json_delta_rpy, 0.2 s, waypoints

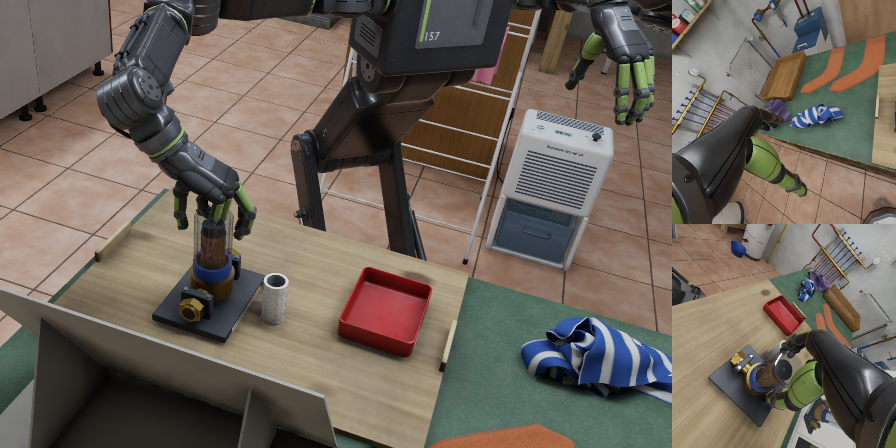R 397 -583 161, 1 0 -100, 46 89 1, 66, tips 14 7 124, 24 88 126, 6 89 126, -10 40 58, -22 40 54. L 505 -12 363, 0 0 -100, -100 0 0, 96, tips 15 12 123, 21 -106 124, 4 -106 125, -13 -107 122, -28 -104 102. Base. Camera 1205 -845 777, -71 41 -57, 42 90 12

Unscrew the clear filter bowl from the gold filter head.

{"right": {"position": {"x": 0.4, "y": 0.9, "z": 1.4}, "rotation": {"roll": 0.8, "pitch": 0.1, "yaw": -23.7}, "grip": 0.65, "thumb": {"thumb_x": 0.6, "thumb_y": 0.2, "thumb_z": 0.0}, "index": {"index_x": -0.1, "index_y": -2.0, "index_z": 0.0}, "middle": {"middle_x": 0.0, "middle_y": -3.5, "middle_z": 0.3}, "ring": {"ring_x": 0.0, "ring_y": 0.4, "ring_z": 4.0}, "little": {"little_x": 1.0, "little_y": -1.3, "little_z": 3.7}}, "left": {"position": {"x": -0.1, "y": 0.2, "z": 0.2}, "rotation": {"roll": 0.0, "pitch": 0.1, "yaw": 0.0}}, "base": {"forward": 0.0, "left": 0.2, "turn_left": 0.0}}
